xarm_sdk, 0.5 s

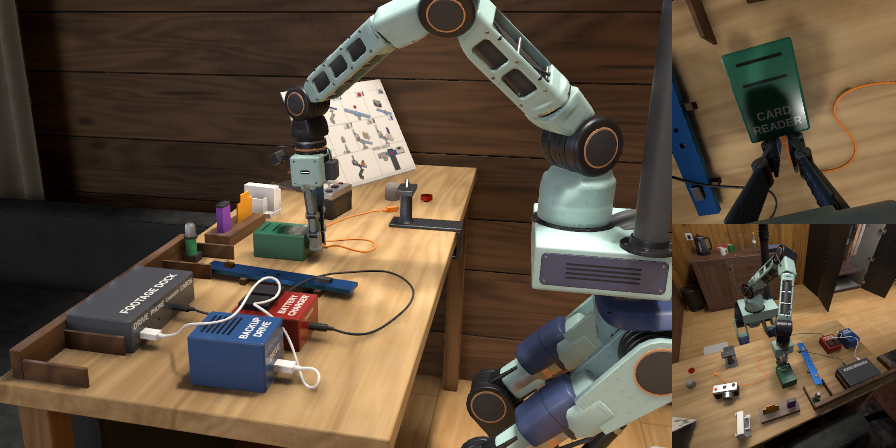R 521 10 37, -6 -1 -100, -1 -100 1, 13. Base. Camera 143 1332 506, 24 -92 -30, -97 -25 -1
arm.set_servo_cartesian([520.8, 9.7, 36.9, 179.4, 3.2, -0.6])
arm.set_gripper_position(79)
base.move(0.0, 0.0, 0.0)

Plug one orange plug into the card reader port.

arm.set_servo_cartesian([527.3, 10.4, 29.9, 179.2, 4.1, -0.6])
arm.set_gripper_position(42)
